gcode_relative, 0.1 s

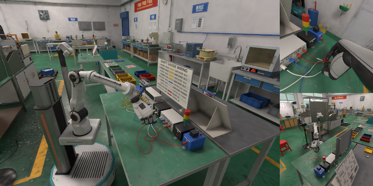R 660 -199 935, 23 19 -95, 57 -82 -3, 0, tips 25 52 154, 26 79 156, 9 64 89, -15 61 79, -31 60 72. Base. Camera 575 -1025 1554, 1 91 -42, 100 -1 0

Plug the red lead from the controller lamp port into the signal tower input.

G91 G1 X18.8 Y-12.1 Z-2.2 A0.1 B0.0 C-2.2 S0.0
